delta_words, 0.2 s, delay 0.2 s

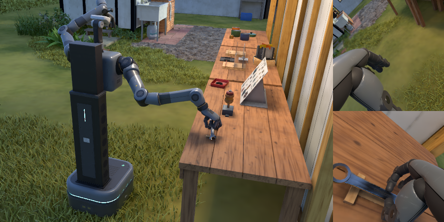R 297 840 1646, 1 100 -2, 92 -2 -38, 2, tips 17 34 108, 25 60 109, 6 45 63, -14 43 56. L -444 466 2688, 0 100 0, -31 0 -95, 96, tips 17 13 122, 29 -106 123, 6 -107 125, -18 -107 121. Base. Camera 1719, 2 41 91, 100 -4 0

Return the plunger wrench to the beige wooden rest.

R down 5 close 2t502509495i499495498m500500500r500500500 L right 0 B500500500
